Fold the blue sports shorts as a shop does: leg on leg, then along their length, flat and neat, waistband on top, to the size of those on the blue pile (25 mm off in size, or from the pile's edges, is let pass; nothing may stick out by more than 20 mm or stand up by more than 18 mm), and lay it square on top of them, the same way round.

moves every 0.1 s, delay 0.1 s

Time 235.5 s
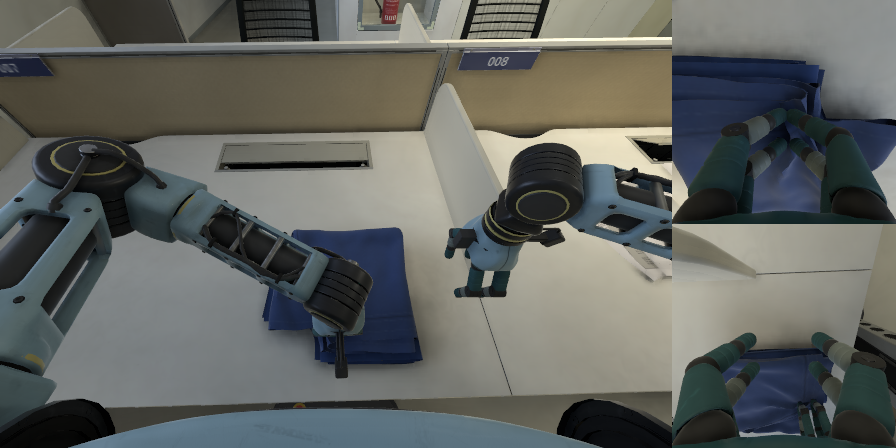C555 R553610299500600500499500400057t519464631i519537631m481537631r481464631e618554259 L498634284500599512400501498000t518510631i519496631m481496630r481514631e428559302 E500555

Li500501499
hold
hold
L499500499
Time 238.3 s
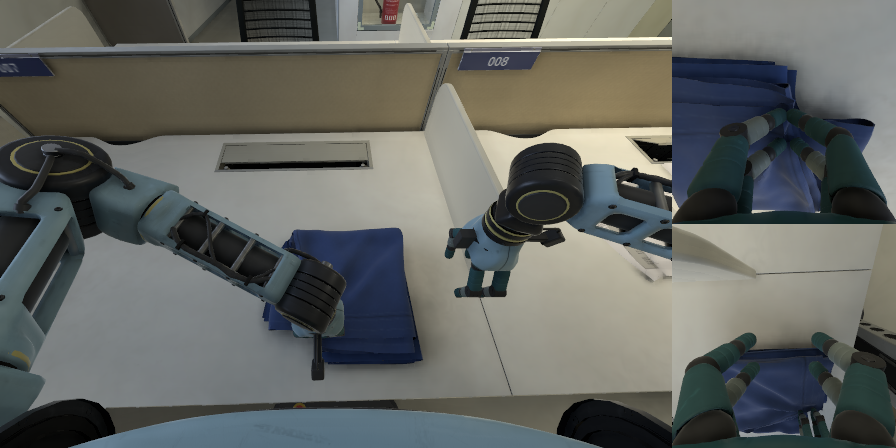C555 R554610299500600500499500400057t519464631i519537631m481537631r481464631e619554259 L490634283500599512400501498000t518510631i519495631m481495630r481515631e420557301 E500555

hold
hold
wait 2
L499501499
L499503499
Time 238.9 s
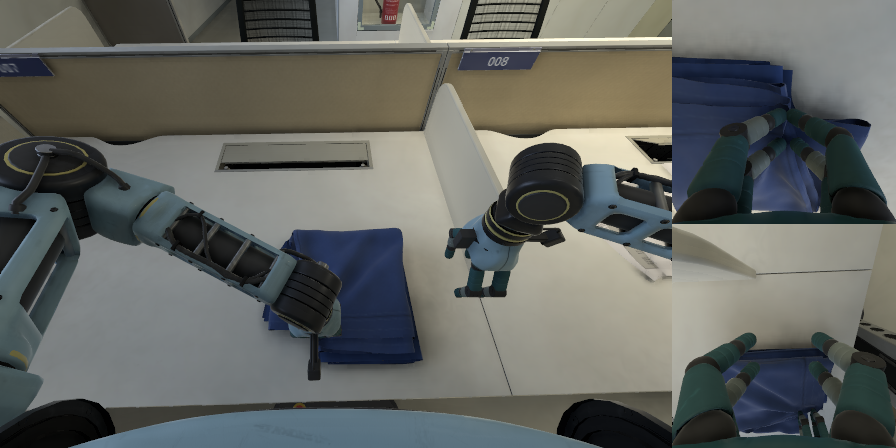C555 R553610299500600500499500400057t519464631i519537631m481537631r481464631e618554259 L488634283500599512400501498000t518510631i519495631m481495630r481515631e419557300 E500555

L499504499
L499504499
L499503499
hold
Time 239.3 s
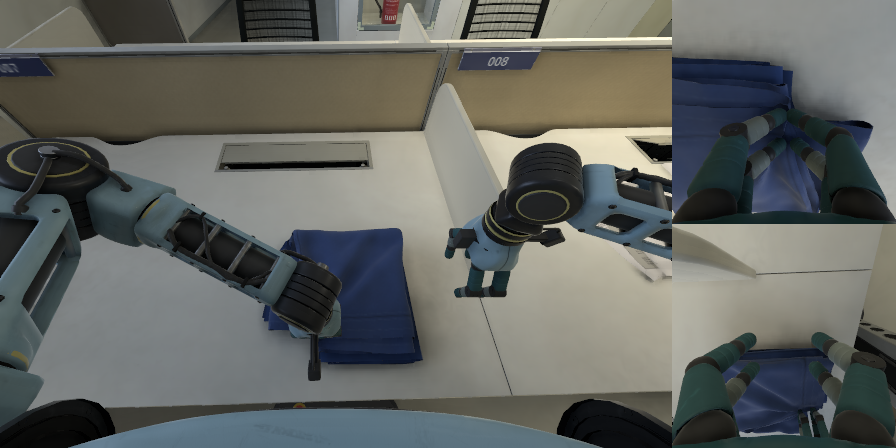C555 R553610299500600500499500400057t519464631i519537631m481537631r481464631e618554259 L488635283500599512400501498000t518510631i519496631m481495630r481515631e419558300 E500555

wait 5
L498500499
L498498499
L499496499
L499494499
L499493499
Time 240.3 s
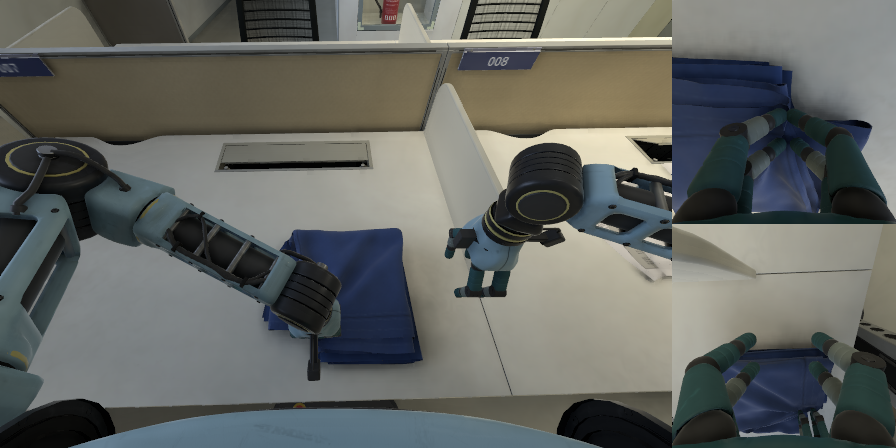C555 R553610299500600500499500400057t519464631i519537631m481537631r481464631e618554259 L488635283500599512400501498000t518510631i519496631m481495630r481515631e419558300 E500555

L499492499
L499487499
L499482499
L499477499
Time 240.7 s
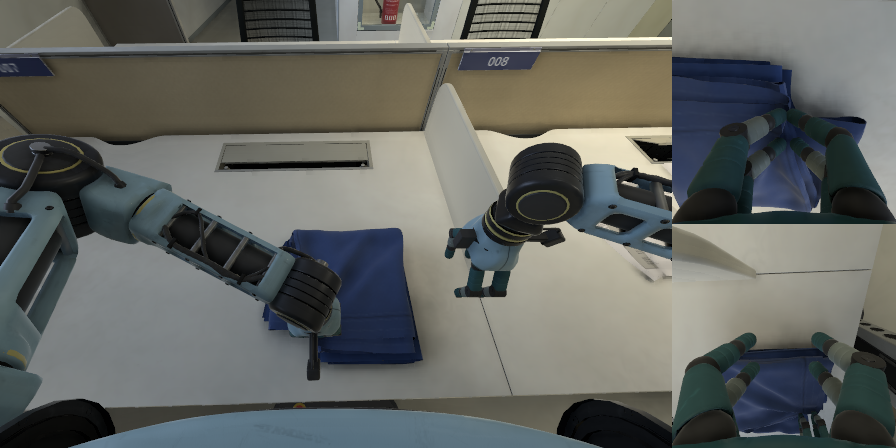C555 R554610299500600500499500400057t519464631i519537631m481537631r481464631e619554259 L488632283500599512400501498000t518510631i519495631m481495630r481515631e418556300 E500555

L500476499t500501500i500493500m500494500r500496500
L500475499m500494501e498483501
Re500498501 L499476500e498484499
L499483500
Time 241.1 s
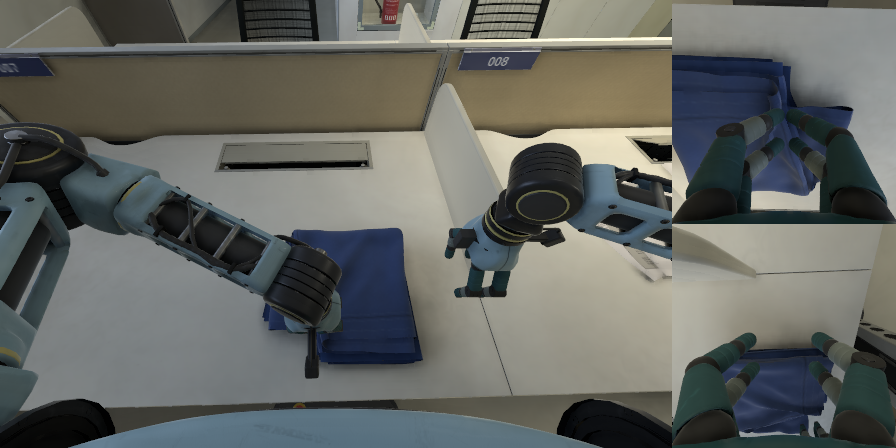C555 R554610299500600500499500400057t519464631i519537631m481537631r481464631e619554259 L488624283500599512400501498003t518510631i519491631m481492631r481513631e417552300 E500555

L499491499i500499500
Lm500499500
hold
hold
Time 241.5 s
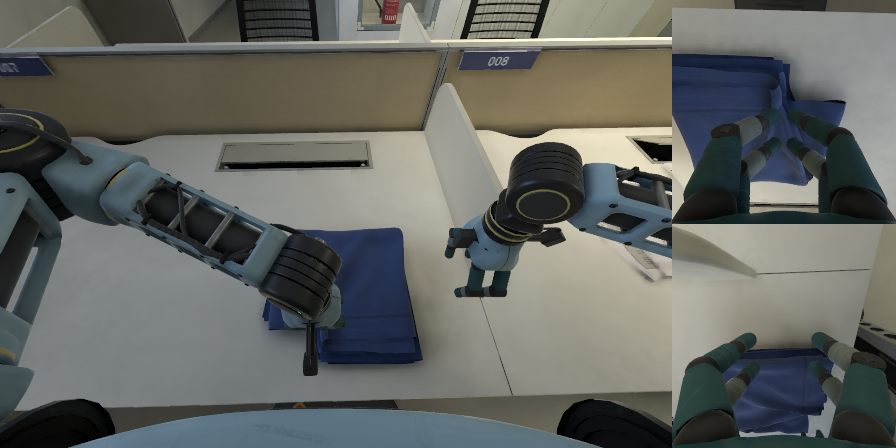C555 R554609299500600500499500400057t519464631i519537631m481537631r481464631e619553259 L488620283500599512400501498006t518511631i519489631m481489631r481511631e417549300 E500555

L505502499501500498500t500505500i500496500m500495500r500504500
L510504499501500496500
L514506498502501495500r500504500
L516506498502501494500
L516506498502501494500
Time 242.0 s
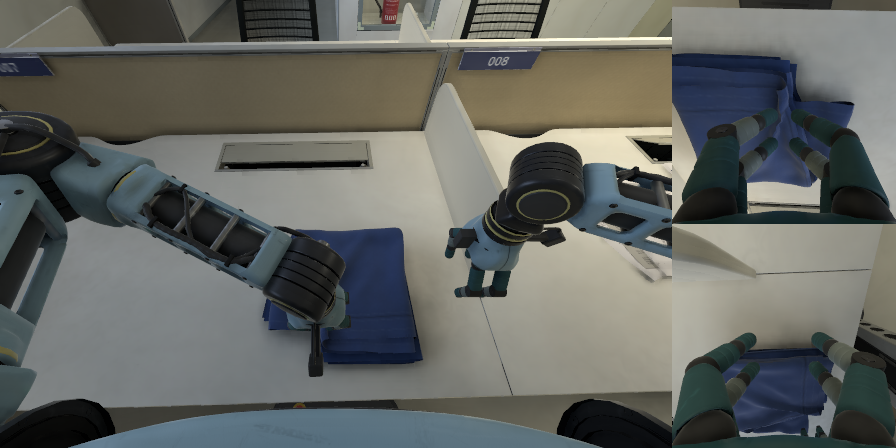C555 R554609299500600500499500400057t519464631i519537631m481537631r481464631e619553259 L491621283503599513400504498013t518515631i519485631m481485631r481514631e419550301 E500555

L516506498501501494500
L515507499501501494500
L514508498501501494500
L511510498
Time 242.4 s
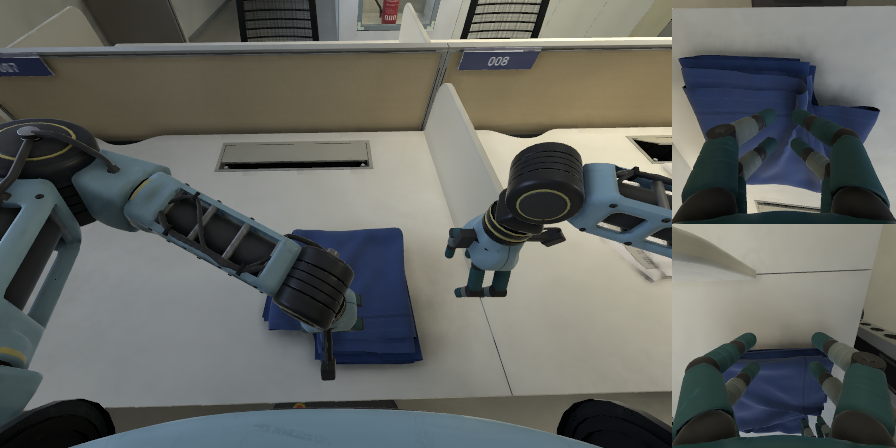C555 R553609299500600500499500400057t519464631i519537631m481537631r481464631e619553259 L497623283510599514400510499014t518516631i519485631m481484631r481516631e421553301 E500555

L509511499501500497500
L506514499501500498500
L503515499
L499515499
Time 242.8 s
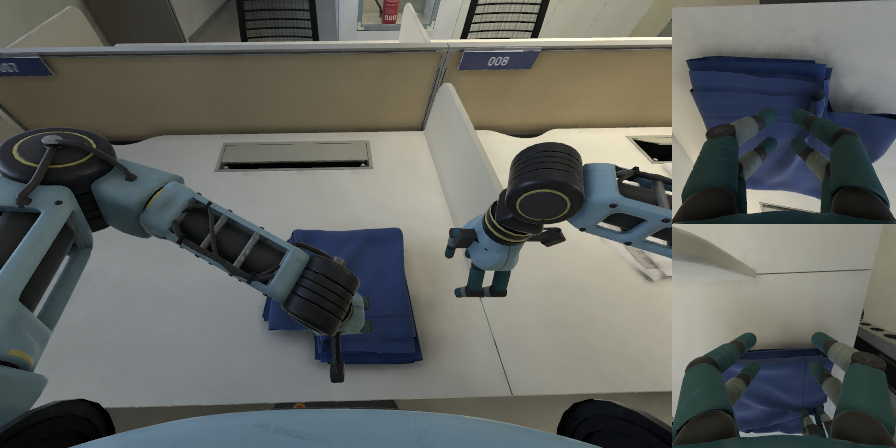C555 R553609299500600500499500400057t519464631i519537631m481537631r481464631e619553259 L500627283513598515401514500014t518516631i519485631m481484631r481516631e423556301 E500555

L496514499
L494510499
L493506499
L493502499
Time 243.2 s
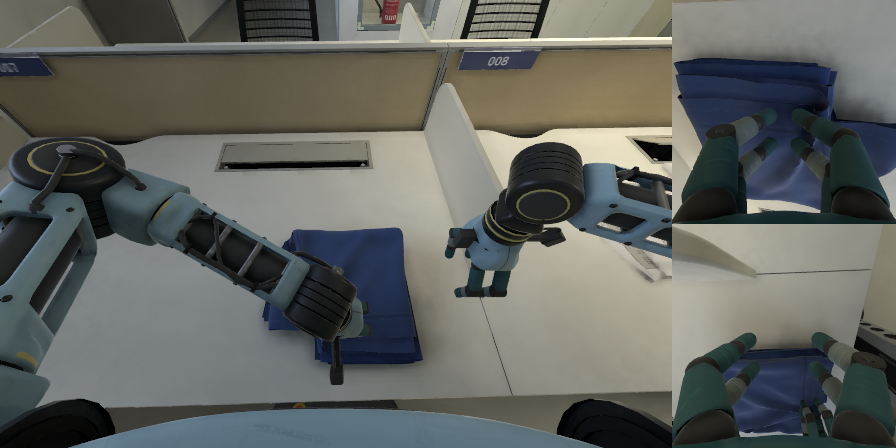C555 R553609299500600500499500400057t519464631i519537631m481537631r481464631e619553259 L500632283514598515401514500014t518516631i519485631m481484631r481516631e423558301 E500555

L493500499
L492500500
L492500500
L492500499
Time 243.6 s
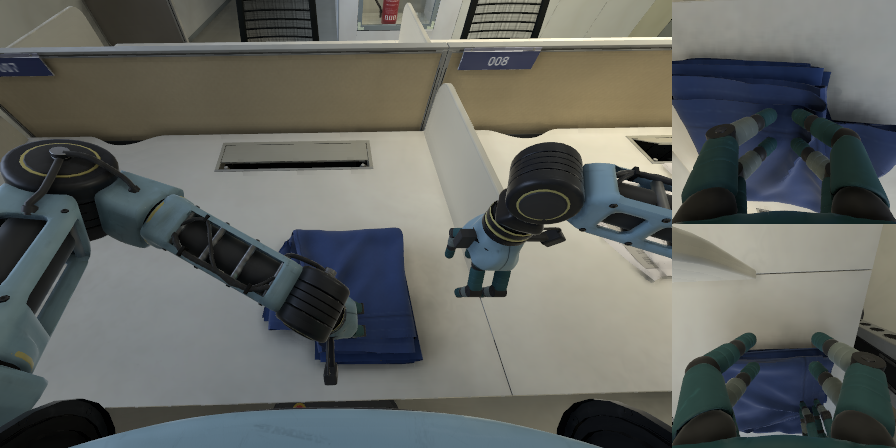C555 R553609299500600500499500400057t519464631i519537631m481537631r481464631e619553259 L498632283514598515401515500014t518516631i519485631m481484631r481516631e421558301 E500555

L492500499
L493500499
L493500499
L493499499
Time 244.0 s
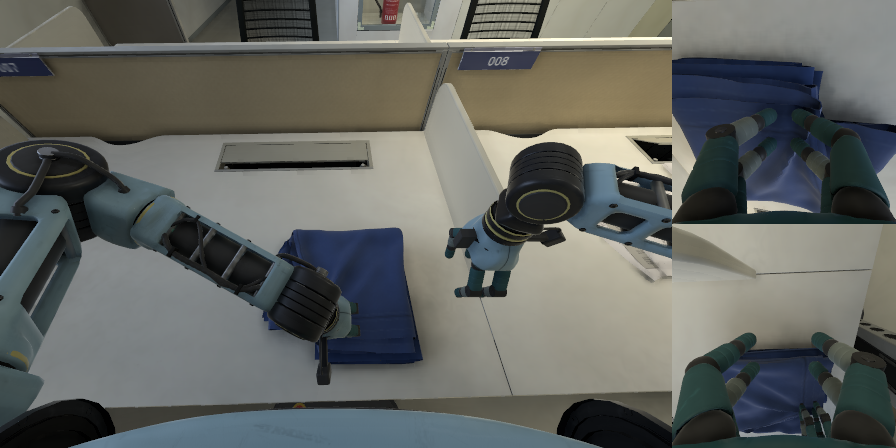C555 R554609299500600500499500400057t519464631i519537631m481537631r481464631e619553259 L496632283514598515401515500014t518515631i519485631m481484631r481515631e418558300 E500555

L492499499
L492500500
L493500500
L495500499
